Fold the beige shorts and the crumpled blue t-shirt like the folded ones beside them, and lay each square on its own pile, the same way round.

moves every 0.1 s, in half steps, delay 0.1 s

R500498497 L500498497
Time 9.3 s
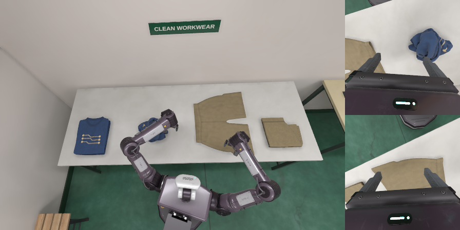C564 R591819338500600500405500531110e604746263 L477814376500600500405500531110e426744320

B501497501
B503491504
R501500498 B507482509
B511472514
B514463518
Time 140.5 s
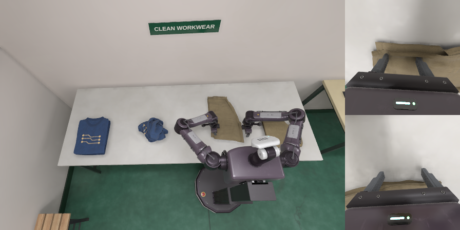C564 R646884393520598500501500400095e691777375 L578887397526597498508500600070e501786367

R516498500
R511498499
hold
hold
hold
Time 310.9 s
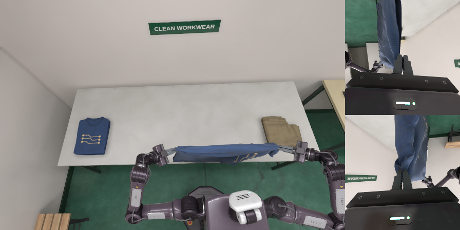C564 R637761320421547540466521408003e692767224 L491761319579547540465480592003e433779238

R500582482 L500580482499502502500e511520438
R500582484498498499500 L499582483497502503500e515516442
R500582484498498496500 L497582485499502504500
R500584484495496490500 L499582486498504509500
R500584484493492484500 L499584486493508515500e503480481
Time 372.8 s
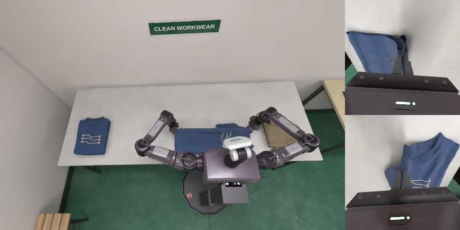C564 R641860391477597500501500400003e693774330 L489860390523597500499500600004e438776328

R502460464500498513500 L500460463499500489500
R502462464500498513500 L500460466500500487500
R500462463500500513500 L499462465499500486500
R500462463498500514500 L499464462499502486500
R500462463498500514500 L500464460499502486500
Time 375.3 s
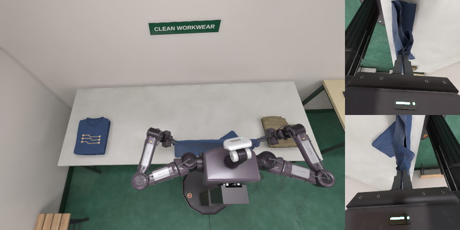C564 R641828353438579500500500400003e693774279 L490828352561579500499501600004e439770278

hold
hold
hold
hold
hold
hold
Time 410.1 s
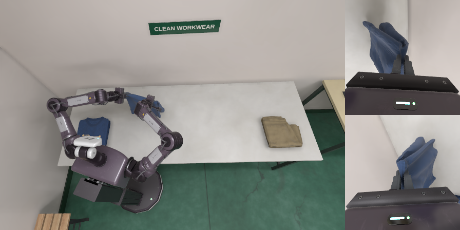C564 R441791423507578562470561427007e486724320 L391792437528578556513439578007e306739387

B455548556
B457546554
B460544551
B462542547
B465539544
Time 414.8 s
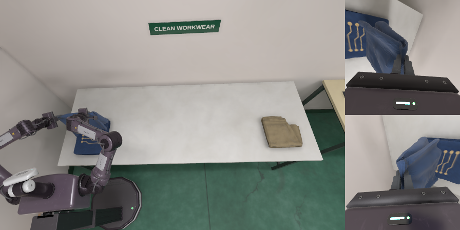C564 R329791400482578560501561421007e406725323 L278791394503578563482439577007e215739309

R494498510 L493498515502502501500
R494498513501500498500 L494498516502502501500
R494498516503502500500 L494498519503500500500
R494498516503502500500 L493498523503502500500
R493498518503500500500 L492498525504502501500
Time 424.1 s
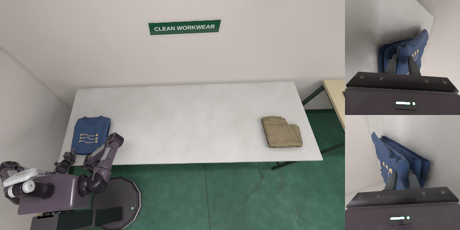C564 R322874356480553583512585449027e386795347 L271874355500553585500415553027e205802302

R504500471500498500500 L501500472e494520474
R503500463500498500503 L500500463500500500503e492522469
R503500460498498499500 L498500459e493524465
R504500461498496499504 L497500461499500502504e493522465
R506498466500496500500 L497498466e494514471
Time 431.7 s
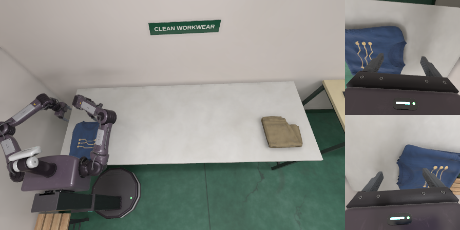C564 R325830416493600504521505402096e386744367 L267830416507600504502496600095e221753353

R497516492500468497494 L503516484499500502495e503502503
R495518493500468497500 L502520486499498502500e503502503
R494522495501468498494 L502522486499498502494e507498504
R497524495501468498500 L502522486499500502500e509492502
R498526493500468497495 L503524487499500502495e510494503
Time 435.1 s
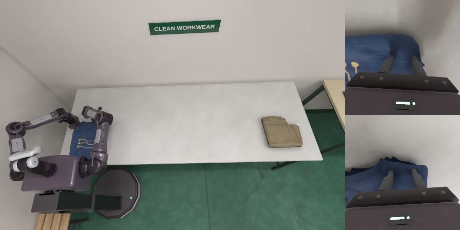C564 R321876414500600500599500483045e372767374 L268876408500600500499500600046e225769359

L503502497
R501502498 L503502497
L501502498
R500502497500500500494 L501504498500500500494
R501504498
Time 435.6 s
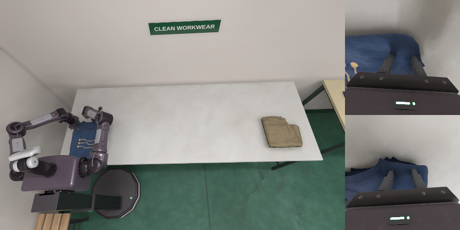C564 R321876414500600500599500483045e372767374 L268876408500600500499500600046e226769359

hold
hold
L501504498
R501504498
R501504498500500500496 L501504498501500498496
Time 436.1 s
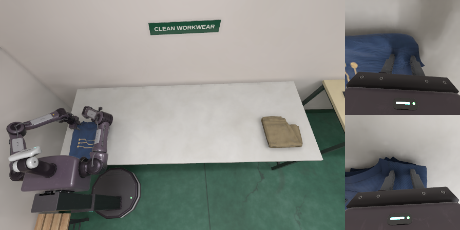C564 R321877414500600500599500483040e372768374 L268876408500600500499500600040e226769359

hold
R500504497502500501495 L500504500502500501495
hold
R501502498500500500495 L500504500500500500495
hold
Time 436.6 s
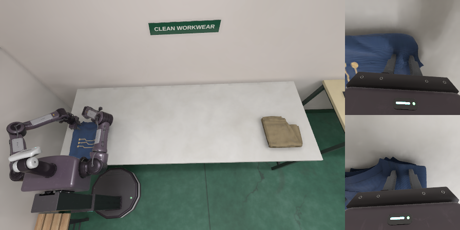C564 R322877414500600500599500483027e372768374 L268876408500600500499500600028e226769359

R500504497500500500496 L500504497501500498495
hold
R500504497500500500494 L498504499502500501495
hold
R501502498500500500491 L498504499500500500490
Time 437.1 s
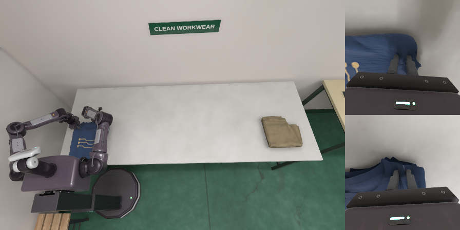C564 R321877414500600500599500483019e372768374 L268877408500600500500500600019e226770359

R501504498502500501491 L498504499500500500490
R501504498502500501495 L500506497500500500495
R501502498500500500495 L500504497500500500495
R501504498500500500495
hold
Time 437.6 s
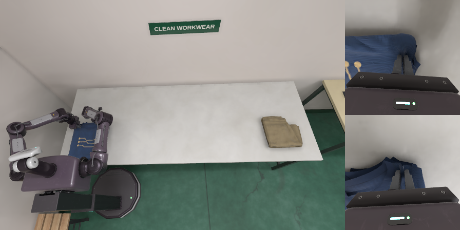C564 R321877414500600500599500484010e372768374 L268877408500600500500500600004e226770359

L498506496
L498506496500500500490
hold
hold
R504506498500500500490
R504504498
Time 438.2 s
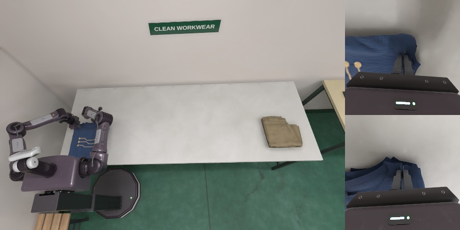C564 R321877414500600500599500484004e372768374 L268877408501600500500500600004e226770359

hold
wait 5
L498504499
R504506501 L499506502
R503504505 L499506504
R502504510 L498504509
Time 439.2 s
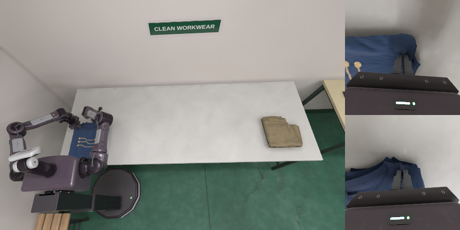C564 R321877414500600500599500484004e372768374 L268877408501600500500500600004e226770359

R504506514 L497506513
R504504517 L498506517
R506504518 L498504517
R504504517 L500504516
R503504518 L498506514
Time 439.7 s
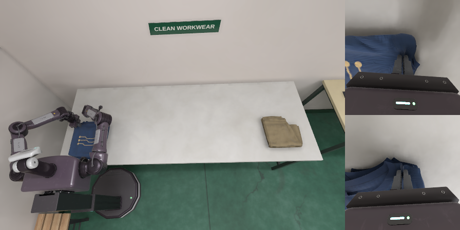C564 R321877418499600500599500484004e370769375 L268877412501600500500500600004e228770360

R503504518 L497506516
R504504517 L498504517
R504504517 L498504517
R504504517 L497504516
R504504517 L497504516
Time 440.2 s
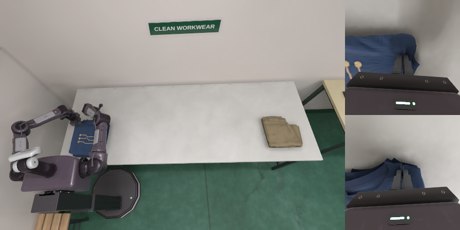C564 R321877422500600500599500484004e367770375 L268877416501600500500500600004e231771361

R504504517 L498506514
R504504517 L498504514
R504504514 L498504511
R504504511 L498506509
R505502507 L498504506
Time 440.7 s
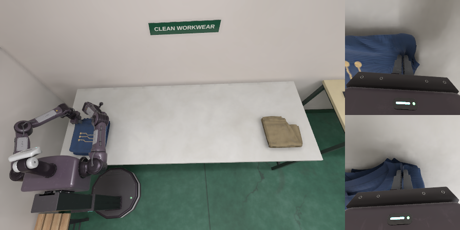C564 R321877426500600500599500484004e364771374 L268877420501600500500500600004e234772363

R505504504
hold
hold
hold
R504496498 L498498499502498501500
R503490497506500500500 L497492497504498501500
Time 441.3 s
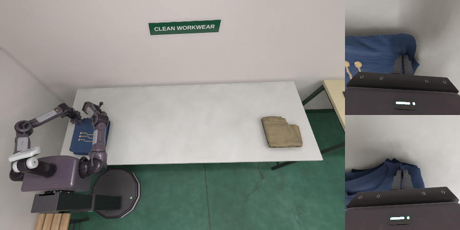C564 R321877427500600500599500484004e364772374 L268877420501600500500500600004e235772363

R504482495e519498503 L497484495507500501500
R504472493507502501500 L499476492507500501500
R505468488507502501500 L501468490508500499500
R503462487510500501500 L502464489508500499500
R502458486510500501500 L499460489511500499500
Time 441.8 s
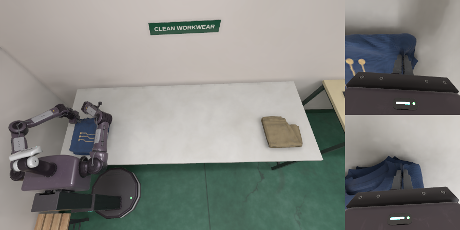C564 R321870425499600506599502483004e370768375 L268871419501600506499494600004e229769360

R502454486510500501500 L499456489511500499500
R503448487513500500500 L500450487511498499500
R502442486514500502500 L499446486514498499500
R502438483514502502500 L500440484517500499500e468470475
R503434481517502502500 L502436486517500499500e474466475
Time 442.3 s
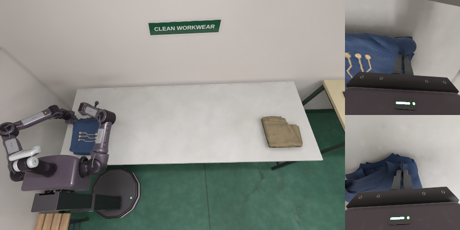C564 R321856422497598518598506483004e380758373 L268857416502598519498481598004e220762355

R503432481517500502500 L502436486517498499500
R503432484516500503500 L500434487517498499500
R502430486516502503500 L500434487517500499500
R500430484517502502500 L500434487517500499500
R502430483516500500500 L500434487517500499500
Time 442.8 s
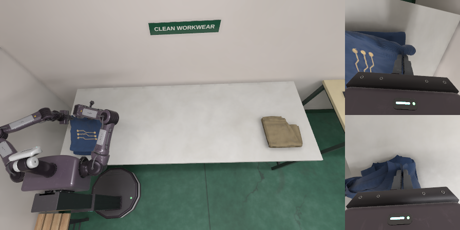C564 R322837418495594534598511484004e389748368 L268839413503594535497465594004e211754346

R503430484516500500500e511460478 L500432487517500499500e484476473
R502430486517502502500e507452474 L500432487516498500500
R502430486517502502500e508458475 L502432489514498499500
R503430484514502502500e510468477 L502434489515498497500
R503430484514502502500e511472478 L500434487517498499500
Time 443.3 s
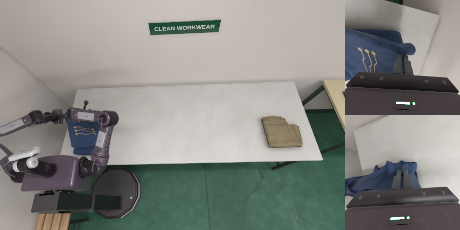C564 R321818414495587549598515485004e393737361 L268821410505587548496452587004e205747337

R502430483514502502500e510472477 L500432487516498500500
R502428483514500502500e507470474 L502432486514500499500
R503428484516500500500e503464469 L502432486515498497500
R502428486517502502500e500454460 L502430489517498499500
R500428484516502503500e498452456 L500430487516498500500
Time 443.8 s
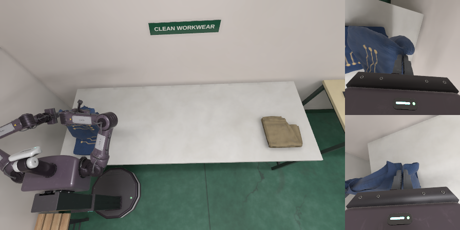C564 R322798410494579561597518487004e396727353 L268802407505579561493439579004e201743329

R502428486516502503500e501462459 L500432487516498500500
R503428487514502502500e499462452 L502430491517500499500
R502428489514502502500e499464452 L501430493515500497500e497482473
R502426489516502503500e503474463 L502430491515498497500e501472472
R502428489517502502500e505484470 L502430491517498499500e502478476
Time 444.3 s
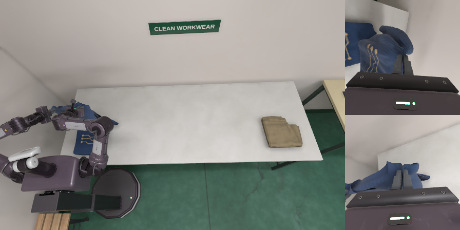C564 R321778407493569572597522488004e396715339 L268783405506569572492428569004e199739322

R504428493516502500500e502486473 L502428494516498500500e502486483
R502426494514502502500e504486474 L501428496514498499500e502488486
R502426494516502503500e502486476 L501428498514498499500e503486487
R501426496517502502500e500488476 L501428498517498499500e503486487
R501426496516502500500e497488476 L500426497517498499500
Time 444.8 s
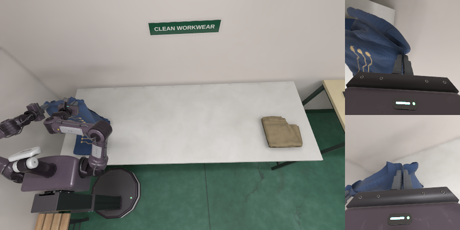C564 R321758405493558581596525490004e397711331 L268763404506558581490419558004e200734316

R502426494516502500500e498488477 L500426497516498500500
R502426494516502503500e498490477 L503426497516498500500
R504426495516502503500e495490478 L503426497516498500500
R504426495516502500500 L501426498516498500500
R503426497516502500500 L501426498517498499500
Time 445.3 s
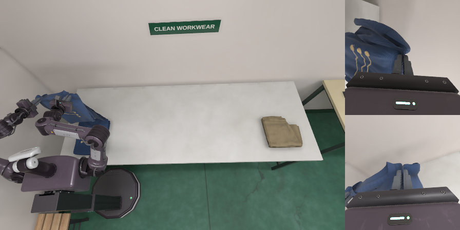C564 R322737405494545589596528492004e396708324 L268743404505545589488412546004e201730312

R501430496514502502500 L501430498516498500500
R503436497514502502500 L501434496514498499500
R503440497514502502500 L501442496513496498500
R503446497511502502500e492492485 L501446498511498499500
R503452497510502501500e492494485 L501450498510498501500
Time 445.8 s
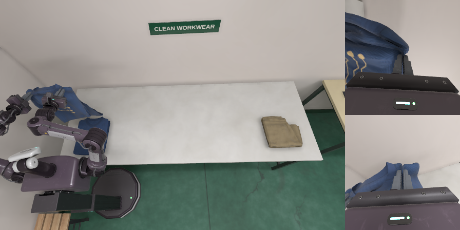C564 R321719404495534594595529494004e394705319 L268725404503534594486407534003e203726311

R503458497510500501500e495496490 L503456497510498501500
R504464498507500501500 L503464497508498499500
R504470498506502502500 L501470498506500500500
R503476497506502502500 L501476498506500500500e505494494
R501482496504500501500 L503480497
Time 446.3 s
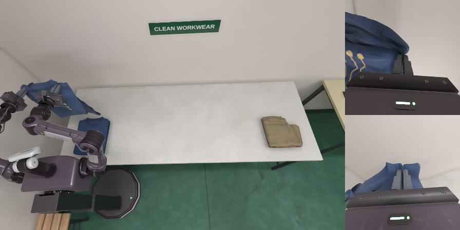C564 R322709404496527596595530495004e393704316 L268715404503527596486405527003e205724310

R503488497503500500500 L501488496
L503494497502500501500
L503498497
hold
hold
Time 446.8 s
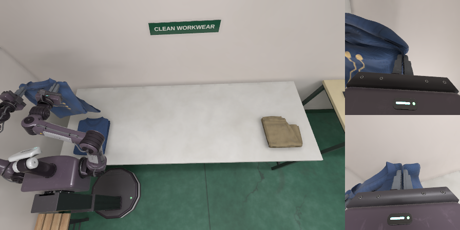C564 R322708404496526597595530496004e392704315 L268713404502526597486404526003e206723309

hold
hold
hold
B500498500
B500494500
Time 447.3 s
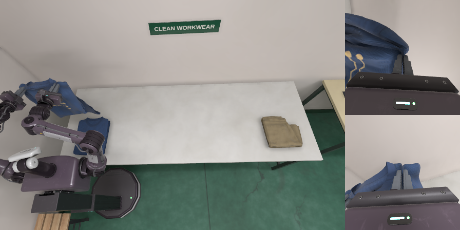C564 R321708404496526597595530496004e392704315 L268713404503526597486404526003e206723309

B500489500
B499485499
B499480499
B499476499
R504498495 B499473499
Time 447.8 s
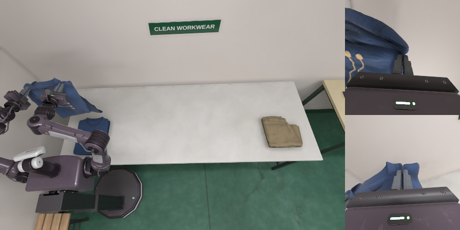C564 R330708405496526597595530495004e400704316 L276713404503526597486404526003e213723310

B499469498
B499465498
B498461499
B498458499
B498455498
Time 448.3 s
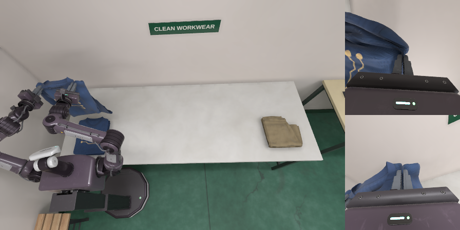C564 R349708405497526597595530495004e418704316 L296713405503526597486404526003e231723311

B498451497
B498448498
B498446498
B498443498
B498440497
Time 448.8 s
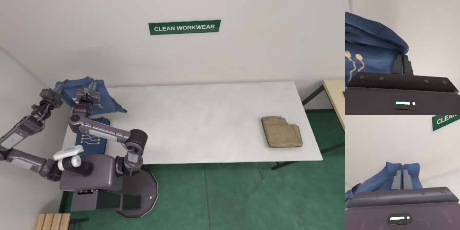C564 R379708406498526597595530494004e446704316 L326713406504526597486404526003e259723312

B498438497
B497437497
B497435497
B498434497
B498433498
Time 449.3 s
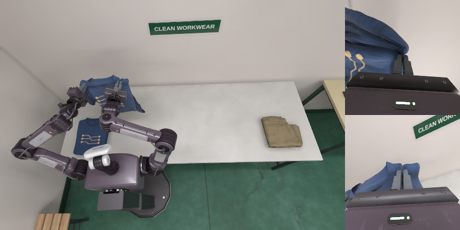C564 R416708406499526597595530493004e481704315 L363713407505526596487404526003e295723314

B497432497
B497431497
B497431497
B497431497
B497431497
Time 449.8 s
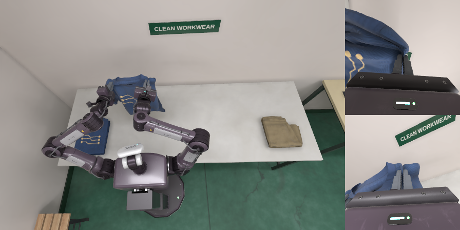C564 R456708406500526597595530492004e520704315 L403713408506526596487404526003e333723315

B498432497
B498433497
B498434497
B497434498
B497436498
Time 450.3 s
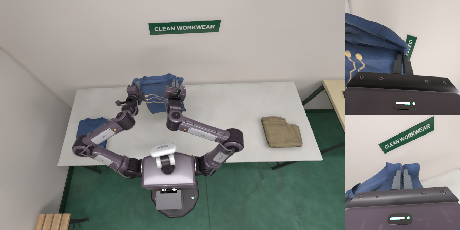C564 R496708406501526597595530491004e558704314 L443713408507526596487404527003e372723316

B497439497
B498441497
B498443498
B498446498
B498448498
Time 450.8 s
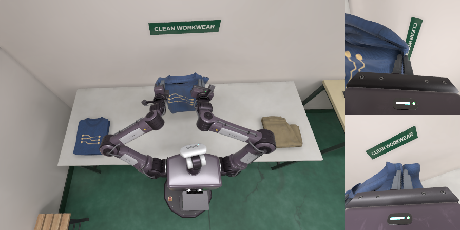C564 R531708405502526597595530490004e593704312 L478713408508526596488404527003e407723317

B498451498
B498454498
B498458498
B499461498
B499465498
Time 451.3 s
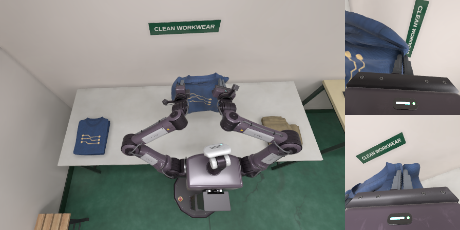C564 R558708404503526597595530489004e620704311 L505713407509526596488404527003e434723317

B499469499
B499473499
B499477499
B499481499
B499485500
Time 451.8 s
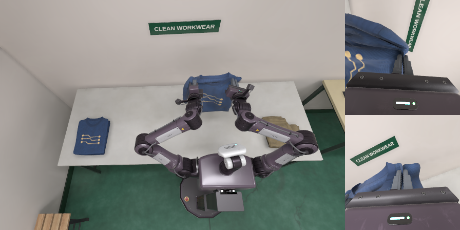C564 R574708404503526597595530489004e637704310 L521713407509526596488404527003e451723317

B500489500
B500494500
hold
hold
hold
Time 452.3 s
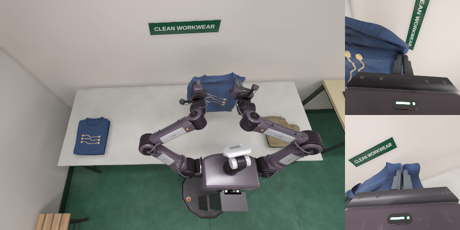C564 R578708404503526597595530489004e642704310 L525713407509526596488404527003e456723317

hold
hold
hold
hold
hold
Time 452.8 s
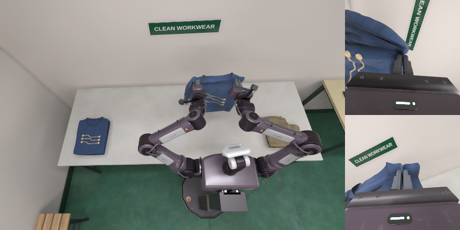C564 R578708404503526597595530489004e642704310 L525713407509526596488404527003e456723317

hold
hold
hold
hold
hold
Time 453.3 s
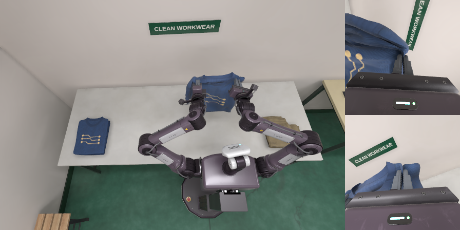C564 R578708404503526597595530489004e642704310 L525713407509526596488404527003e456723317

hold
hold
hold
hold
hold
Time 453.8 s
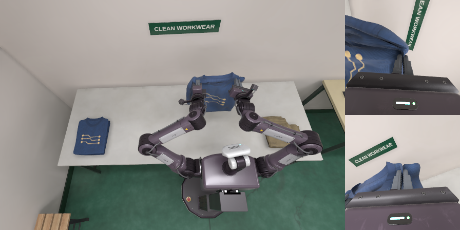C564 R578708404503526597595530489004e642704310 L525713407509526596488404527003e456723317

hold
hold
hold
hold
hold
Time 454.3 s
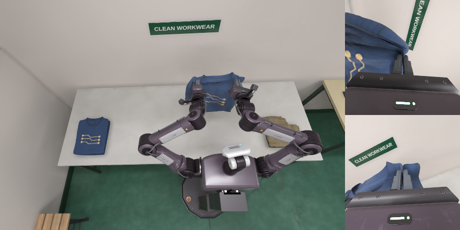C564 R578708404503526597595530489004e642704310 L525713407509526596488404527003e456723317

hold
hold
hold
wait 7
R504504495 L504504498
R505510497500502500500 L506510500500502500500
